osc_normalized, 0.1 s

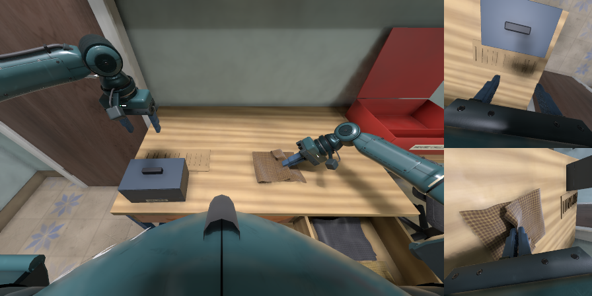R 455 -245 810, 0 68 -73, 0 73 68, 4. L 471 239 975, 10 0 -99, 0 100 0, 73. Base. Head 0 49. Camera 107 0 1296, 66 0 -75, 0 -100 0

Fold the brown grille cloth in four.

[0.000, 0.003, 0.006, 0.000, 0.000, 0.007, 0.88, 0.000, 0.000, 0.000, 0.000, 0.000, 0.000, -0.33, 0.000, 0.000, 0.000, 0.000, 0.000]
